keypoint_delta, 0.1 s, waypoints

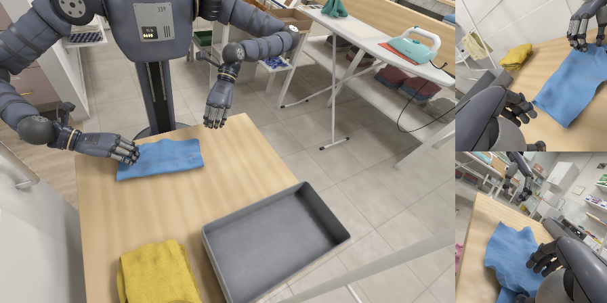R -252 554 403, 44 89 11, 90 -44 -1, 40, tips 15 19 124, 21 74 125, 4 75 125, -12 75 121, -27 77 109. L -1 492 530, -10 98 -15, 22 17 96, 35, tips 15 -22 124, 21 -72 125, 4 -71 126, -12 -72 121, -28 -74 110. Base. Camera 1389, 9 77 63, 99 -12 0

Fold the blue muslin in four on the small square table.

R519502506496503501505499501t500499500i500500500m500500500r500500500l499499501 L500501501499498495501500504t500500500i500500500m500499500r500501501l500500500 B500500500
